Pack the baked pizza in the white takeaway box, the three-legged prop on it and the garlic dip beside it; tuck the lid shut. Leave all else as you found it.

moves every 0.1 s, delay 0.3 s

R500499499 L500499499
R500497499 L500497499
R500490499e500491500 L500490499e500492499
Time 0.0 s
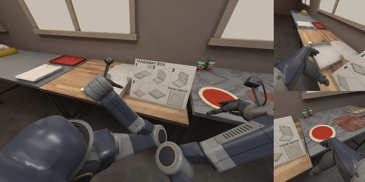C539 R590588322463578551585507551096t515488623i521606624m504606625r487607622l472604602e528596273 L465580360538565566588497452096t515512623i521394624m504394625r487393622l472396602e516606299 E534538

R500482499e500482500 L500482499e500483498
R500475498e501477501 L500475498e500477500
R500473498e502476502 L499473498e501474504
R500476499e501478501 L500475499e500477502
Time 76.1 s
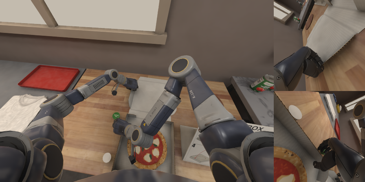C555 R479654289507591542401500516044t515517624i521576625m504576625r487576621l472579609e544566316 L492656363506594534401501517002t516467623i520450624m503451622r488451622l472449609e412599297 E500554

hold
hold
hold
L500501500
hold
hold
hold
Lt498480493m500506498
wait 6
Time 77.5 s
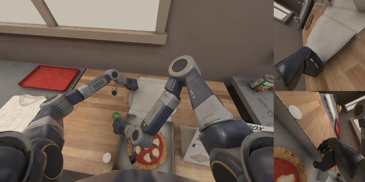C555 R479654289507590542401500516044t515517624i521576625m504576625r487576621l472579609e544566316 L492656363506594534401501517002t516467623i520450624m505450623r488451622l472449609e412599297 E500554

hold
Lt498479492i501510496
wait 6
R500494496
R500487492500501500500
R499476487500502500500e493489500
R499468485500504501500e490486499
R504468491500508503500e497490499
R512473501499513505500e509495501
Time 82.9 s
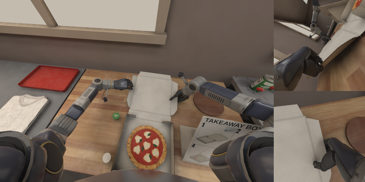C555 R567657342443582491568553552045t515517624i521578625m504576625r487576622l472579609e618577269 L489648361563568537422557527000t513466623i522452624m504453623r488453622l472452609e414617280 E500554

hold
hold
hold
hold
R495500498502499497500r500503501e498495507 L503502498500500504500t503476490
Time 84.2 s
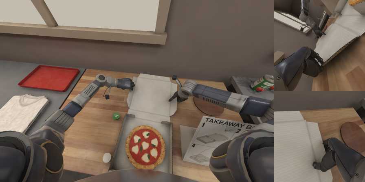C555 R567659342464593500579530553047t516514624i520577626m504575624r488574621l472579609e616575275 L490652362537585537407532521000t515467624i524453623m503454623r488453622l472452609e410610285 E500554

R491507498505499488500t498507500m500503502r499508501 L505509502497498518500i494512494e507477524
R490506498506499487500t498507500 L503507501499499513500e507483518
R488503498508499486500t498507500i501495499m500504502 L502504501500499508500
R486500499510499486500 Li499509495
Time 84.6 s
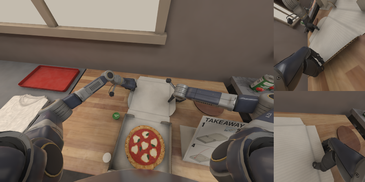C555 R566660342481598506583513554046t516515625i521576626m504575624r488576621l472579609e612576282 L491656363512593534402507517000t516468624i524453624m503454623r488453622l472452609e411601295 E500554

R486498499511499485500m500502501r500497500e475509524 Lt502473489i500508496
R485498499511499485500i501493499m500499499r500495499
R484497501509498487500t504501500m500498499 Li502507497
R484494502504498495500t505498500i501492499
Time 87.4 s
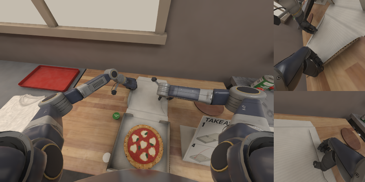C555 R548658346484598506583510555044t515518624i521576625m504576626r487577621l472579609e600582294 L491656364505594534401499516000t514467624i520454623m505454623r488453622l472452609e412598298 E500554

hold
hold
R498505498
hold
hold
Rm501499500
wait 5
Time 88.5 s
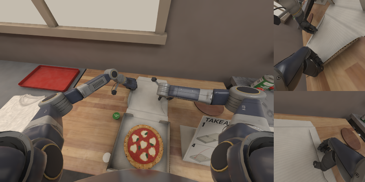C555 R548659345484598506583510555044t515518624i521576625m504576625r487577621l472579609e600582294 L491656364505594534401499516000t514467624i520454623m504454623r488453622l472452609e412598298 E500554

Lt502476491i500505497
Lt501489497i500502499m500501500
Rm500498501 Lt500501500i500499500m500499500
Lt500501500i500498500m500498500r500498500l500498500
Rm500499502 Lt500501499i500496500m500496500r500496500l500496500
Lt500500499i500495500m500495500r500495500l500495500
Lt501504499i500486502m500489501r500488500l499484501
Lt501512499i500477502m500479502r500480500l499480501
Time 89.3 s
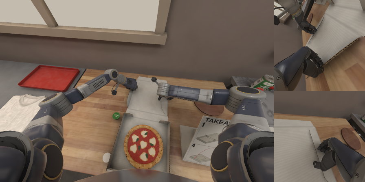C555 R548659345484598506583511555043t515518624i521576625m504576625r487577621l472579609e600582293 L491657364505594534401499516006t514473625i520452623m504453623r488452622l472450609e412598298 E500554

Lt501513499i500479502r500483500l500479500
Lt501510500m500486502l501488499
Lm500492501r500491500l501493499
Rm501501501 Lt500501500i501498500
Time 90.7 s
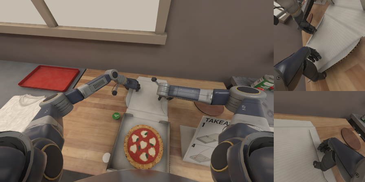C555 R548658345484598506583511555044t515518624i521576625m504576625r487577621l472579609e600582293 L492657364505594534401499516050t515489624i521424625m504424625r488423622l472422609e412598298 E500554

L518496492500503500500t501490500
L520497492t502489500
L521501493499502499500t502487500
L520504494499501497500t503485500
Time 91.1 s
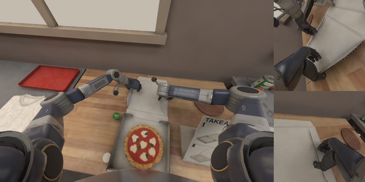C555 R548658345484598506583510555044t515518624i521576625m504576625r487577621l472579609e600582294 L496655362505594534402499518052t513491624i521424625m504424625r488423622l472422609e414597299 E500554

L517509494499500494500t503483500
L512514495498500492500t504482500e507514494
L507516497498501492500t505483499e506514493
L503514498499501494500t506485499
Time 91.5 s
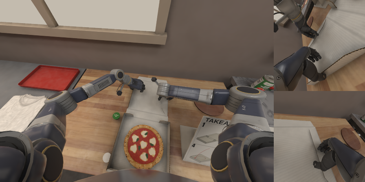C555 R548658345484598506583510555044t515518624i521576625m504577626r487577621l472579609e600582294 L502655361508594534402502519053t513493624i521424625m504424625r488423622l472422609e417599300 E500554

L502512498
Lt506487499
Rm500500501 Lt506488499
L502507498498500498500t507489499
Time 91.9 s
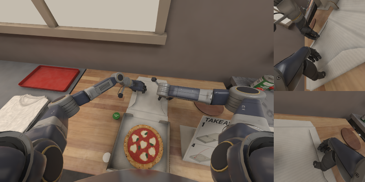C555 R548659346484598506583510555044t515518624i521576625m504577626r487577621l472579609e600582294 L504659360516593533402510520046t513486624i521424625m504424625r488423622l472422609e418603298 E500554

hold
Lt508490499
Rm501500501
R500502498500499501500 Lt508491500
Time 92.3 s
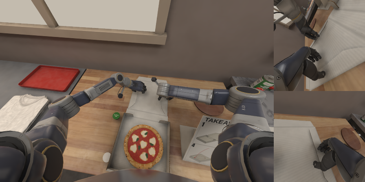C555 R548659346484598506583510555044t515518624i521576625m504576625r487577621l472579609e600582294 L504659361516593533402510519045t513485624i521424625m504424625r488423622l472422609e418603298 E500554

R503498497501499500500 Lt508491500
R508495496503500496500
R513493495505501492500 Lt509491500
R514495495507500489500m499500499e498495504 Lt509492500
R515500495508500487500e494496507
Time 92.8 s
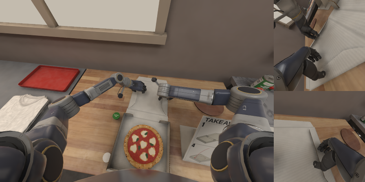C555 R549657345487599509583506555044t515518624i521576625m505576626r487577621l472579609e601582293 L504659360516593533402510519046t514485625i521424625m504424625r488423622l472422609e418603298 E500554

R513504495509500486500
R512506496510500486500 Lt509493499
R511507496509500487500 L503506496499501499500
R510507497508500488500 L504504496t509493500
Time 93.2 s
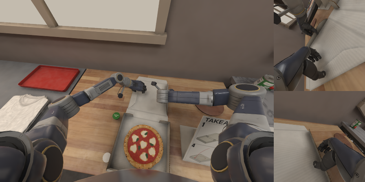C555 R556657343505598520582484555044t515518624i521576625m504576625r487577621l472579609e599581296 L504659360516593533402510519046t514485625i521424625m504424625r488423622l472422609e418603298 E500554

R507504498506500492500 L504498496499501501500t509493500
R504504498502501496500 L502491496500500504500t509493500
R504504499 L494489499500500506500
R504503499500500499500 L485490501500500506500t504496500
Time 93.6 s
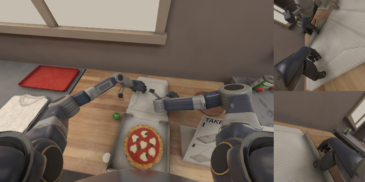C555 R560658342521593532578465552043t516518624i521576625m504576625r487577621l472579609e595584298 L505658360515593533402509520045t517484625i521424625m504424625r488423622l472422609e418602298 E500554

R503495499t497499501e501494502 L484486502500500504500t501498500
R502482499e503488503 L488479501500500502500t499501500e490486503
R500469499e506482502 L494471500501500501500t497502500e492483505
R501461498e508479500 L497466499t495504500e494482506
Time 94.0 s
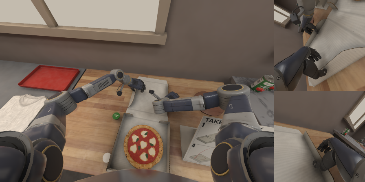C555 R561657342522592532578464552044t516518624i521576625m504576625r487577621l472579609e594583298 L500652360507594533402500520041t522481625i521424625m504424625r488423622l472422609e415597300 E500554

R500465499e507481500 L500469499t495502500
R500474499t500501499 L500477499t496500500
R500485499t501501499 L500487500
hold
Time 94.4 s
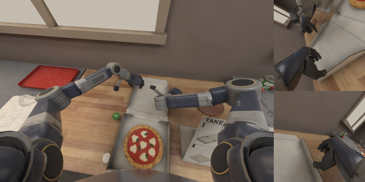C555 R561643342522592532577463552045t514517625i521576625m504576625r487577621l472579609e597575298 L498640361506594534402499520044t517484625i521424625m504424625r488423622l472422609e411590302 E500554

L500499499
hold
hold
hold
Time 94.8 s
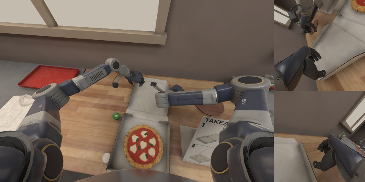C555 R561639341522592532577463552044t515518624i521576625m504576625r487577621l472579609e598573297 L498636360506594534402499520043t515483625i521424625m504424625r488423622l472422609e411588302 E500554

hold
L499501499
hold
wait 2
R500495501i500499500m500499500r500496500l500496500 L498499497499497500500t500505500i500494500m500494500r500495500l500494500
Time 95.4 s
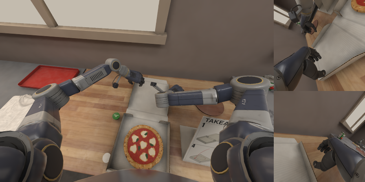C555 R561639341522592532577463552044t515518624i521576625m504576625r487577621l472579609e598573297 L498637361506594534402499520043t515483625i521424625m504424625r488423622l472422609e411588302 E500554

R500489502499499500500t501507500i500496500m500498500 L497498494498493499500t500510500i500489500m500489500r500490500l500489500
R500480503498498501500t500503500i500497500m500497500 L494498490498488498500
R499472505497496502500t500507499i500497499e508479496 L491498486497483497500
R499462508496495502500t501515497i500492499m500495499e509471495 L488497482495476497500l501500500
R500453510495494502500t500502500i500499500m500499500e511467492 L485496479494471496500e489499491
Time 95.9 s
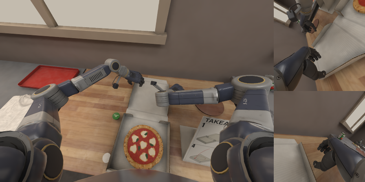C555 R561636342522593531577464553038t515521624i521574625m504575625r487574621l472575609e600570297 L497636359505594533401501513058t515489625i521416625m504416625r488416622l472412609e408589300 E500554

R500448513493493503500t500494501i500502501e512465488 L484496477494469496500e480503481
R500447516492492503500e510467487 L484496475494468495500
R500447519491490503500e508471487 L484496475494467495500
R499447521491489504500e507478488 L483497477493466495500
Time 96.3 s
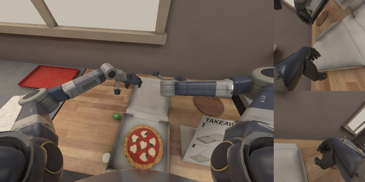C555 R561618346516595526574471561027t516529623i521570625m504572625r487573621l472575609e605556293 L491635351498597526403505475064t515493625i521413625m504414625r488413622l473411609e399589293 E500554

R499450523490488505500e502487494 L483496478493466496500
R499455523490488505500e498497501 L483496477494467496500
R500463520491490504500e495502506 L484497477494468496500
R500471515493492503500e494501507 L484498478493470496500
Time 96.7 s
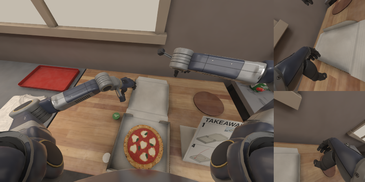C555 R560595355508599514565484575036t515522624i521572626m504572625r487573621l472575609e607546288 L484634341496599515428507431064t515493625i521413625m504414625r488413622l473411609e395597284 E500554

R500480510495494502500e495501506 L486498482494474497500
R499488505498496501500e496502505 L489498485495479498500
R499495502 L493499489497486499500
R500499500500500500500 L495499493498492500500
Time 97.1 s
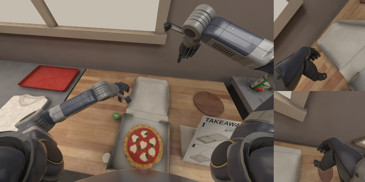C555 R560581363500600502554498584036t515522624i521572626m504572625r487573621l472575609e605546291 L477632331498600505467504406064t515493625i521413625m504414625r488413622l473411609e398605278 E500554

hold
hold
hold
R500499499
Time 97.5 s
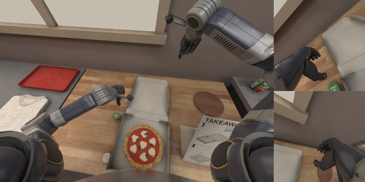C555 R560579364500600500552500585036t515522624i521572626m504572625r487573621l472575609e605547291 L474632327500600501485501401064t515493625i521413625m504414625r488413622l473411609e399607278 E500554

Re498509504
Re497519507
Re496521508
hold
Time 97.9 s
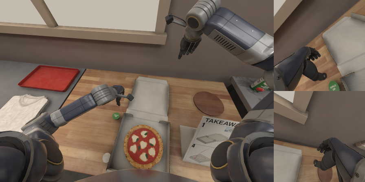C555 R560579364500600500552500585036t515522624i521572626m504572625r487573621l472575609e604548292 L474632327499600500485500401064t515493625i521413625m504414625r488413622l473411609e399607278 E500554

hold
hold
B498500500
B490502500
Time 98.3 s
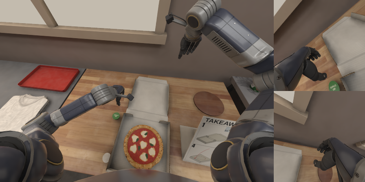C555 R560579364499600500552500585036t515522624i521572626m504572625r487573621l472575609e604553294 L474632327499600500485500401064t515493625i521413625m504414625r488413622l473411609e399607278 E500554

B479504500
B468506500
B458508501
B449509501
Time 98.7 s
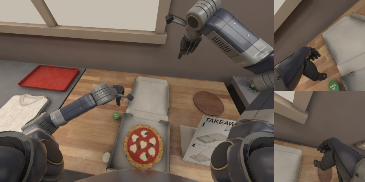C555 R560579364500600500552500585036t515522624i521572626m504572625r487573621l472575609e603553290 L474632327499600500485500401064t515493625i521413625m504413625r488413622l473411609e398607275 E500554

B442510500
B438511500
L500500499 B436512501
B437512501
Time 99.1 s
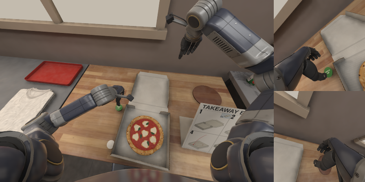C555 R560578363500600501552500585036t515522624i521572626m504572625r487573621l472575609e603553289 L474632327499600500485500401064t515493625i521413625m504414625r488413622l473411609e399607274 E500554

B439511500
B443510500
B449509501
B457508501
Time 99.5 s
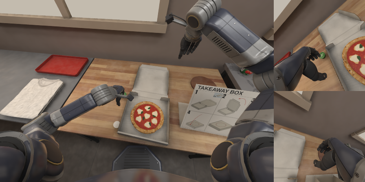C555 R560578364500600501552500585036t515522624i521572626m504572625r487573621l472575609e604553294 L474632327499600500485500401064t515493625i521413625m504414625r488413622l473411609e399607279 E500554

B466506500
B477504500
B489502500
hold
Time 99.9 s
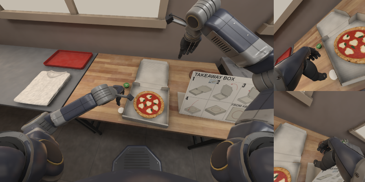C554 R560578365500600501552500585036t515522624i521572626m504572625r487573621l472575609e603553294 L474632328499600500485500401064t515493625i521413625m504414625r488413622l473411609e399607278 E500554

hold
hold
hold
hold
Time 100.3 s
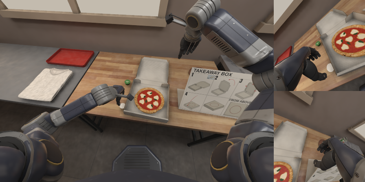C555 R560579365500600501552500585036t515522624i521572626m504572625r487573621l472575609e604553294 L474632328499600500485500401064t515493625i521413625m504414625r488413622l473411609e399607279 E500554

hold
hold
hold
L500505499
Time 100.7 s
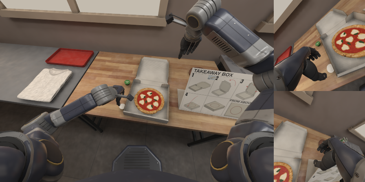C555 R560578364500600501552500585036t515522624i521572626m504572625r487573621l472575609e604553294 L474632327499600500485500401064t515493625i521413625m504414625r488413622l473411609e399607278 E500554

R500499498 L500510498
L499519498
L499528498
L500532498500500499500
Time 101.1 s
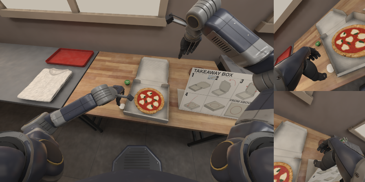C555 R560579364500600500552500585036t515522624i521572626m504572625r487573621l472575609e604553293 L474633327499600500485500401064t515493625i521413625m504414625r488413622l473411609e399608276 E500554

L500531498e498506486
L500527498
L501522499
L501517499
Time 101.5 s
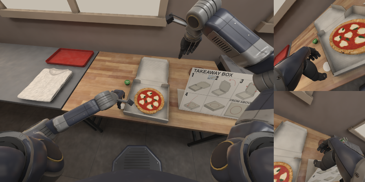C555 R560578364500600500552500585036t515522624i521572626m504572625r487573621l472575609e604553294 L474645327500600500485500401064t515493625i521413625m504414625r488413622l473411609e398612270 E500554

L501513498
L501508499
L501504499
L500502499
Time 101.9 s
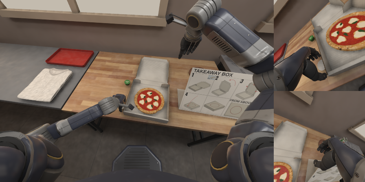C555 R560579364500600500552500585036t515522624i521572626m504572625r487573621l472575609e604553294 L474655327500600500485500401064t515493625i521413625m504414625r488413622l473411609e399614267 E500554

hold
hold
hold
Lt500493500i500509500m500508500r500508500l500507500
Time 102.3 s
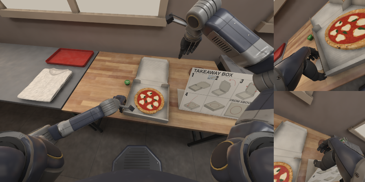C555 R560579364500600500552500585036t515522624i521572626m504572625r487573621l472575609e604553294 L474657327500600500485500401064t515493625i521413625m504414625r488413622l473411609e399614266 E500554

Lt500489500i500512500m500512500r500512500l500510500
Lt500490500i500512500m500512500r500512500l500510499
Lt500490500i500505500m500505500r500505500l500509500
Lt500497500i500505500m500505500r500505500l500504500
Lt500501500i500501500m500501500r500506500l500505500
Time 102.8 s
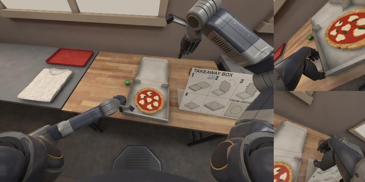C555 R560579364500600500552500585036t515522624i521572626m504572625r487573621l472575609e604553294 L474657327500600500485500401047t515485625i521423625m504423625r488422622l473420609e399614266 E500554

Lt500498499i500502500m500502499l500504500
hold
Lt500495499i500503500m500503500r500503500l500503500
hold
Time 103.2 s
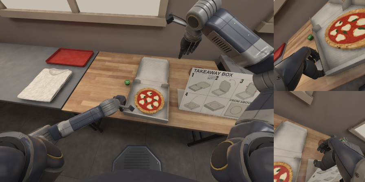C555 R560579364500600500552500585036t515522624i521572626m504572625r487573621l472575609e604553294 L474657327500600500485500401040t515482625i521428625m504427626r488430622l473428609e399614266 E500554

Ll500502500
Lm500503499
hold
L499498499
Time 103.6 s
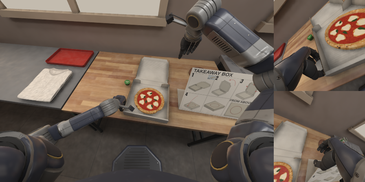C555 R560579364500600500552500585036t515522624i521572626m504572625r487573621l472575609e604553294 L474657327500600500485500401038t515481624i521429626m504427626r488434622l473431609e399614266 E500554

L499496499
L498491500
L497485500
L498478500
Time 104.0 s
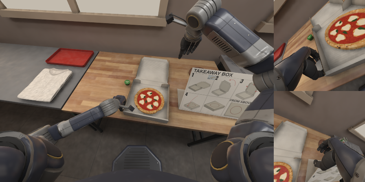C555 R560579364500600500552500585036t515522624i521572626m504572625r487573621l472575609e604553294 L474656327500600500485500401038t515481624i521429626m504428625r488434622l473432609e399614266 E500554

L499471500e499492513
L505469501e504492520
L515472504e513495528
L526479507e523497535
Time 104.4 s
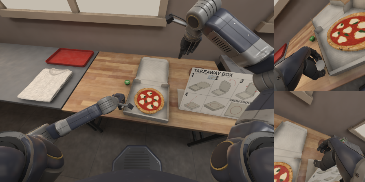C555 R560579364500600500552500585036t515522624i521572626m504572625r487573621l472575609e604553294 L473649327500600500485500401038t515481624i521429626m504428625r488434622l473432609e398612269 E500554

L536486510e531496539
L542490512e537495539
L545492512e540493537
L545495512e540491532
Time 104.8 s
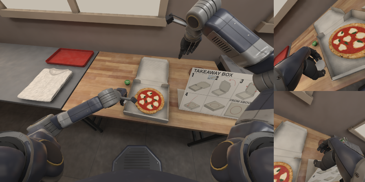C555 R560579364500600500552500585036t515522624i521572626m504572625r487573621l472575609e604553294 L482638330500600500485500401038t515481624i521429626m504428625r488434622l473432609e407610284 E500554

L544499512e539491526
L542502513e537492521
L541506513e536493517
L537510511e533494512
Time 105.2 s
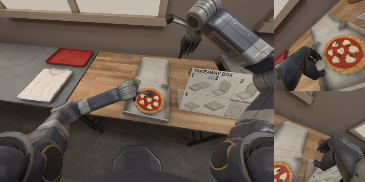C555 R560579364500600500552500585036t515522624i521572626m504572625r487573621l472575609e604553293 L501635335500600500485500401038t515481624i521429626m504428625r488434622l473432609e425606297 E500554

L531513509
L522516507
L512520504
L504519501
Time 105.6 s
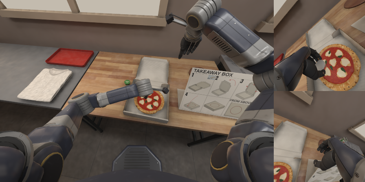C555 R560579364500600500552500585036t515522624i521572626m504572625r487573621l472575609e603553293 L518639340499600499485499401038t515481624i521429626m504428625r488434622l473432609e439603303 E500554

L500513500
L499507499
hold
hold
